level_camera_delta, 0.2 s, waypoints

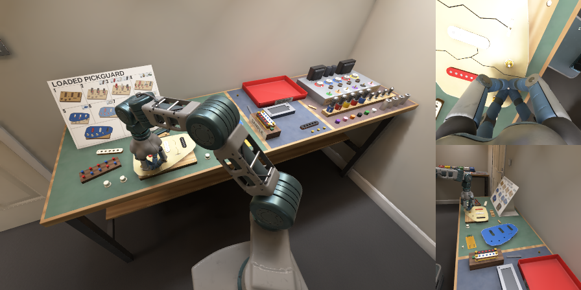R -257 601 463, 0 100 0, -8 0 -100, 5, tips 0 -12 156, 13 0 156, 0 12 155, -11 0 156. Base. Head -13 47. Camera 647, 0 73 69, 100 0 0

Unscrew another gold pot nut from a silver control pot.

R500502500500611500519t500490501i507500502m500509502r490500501
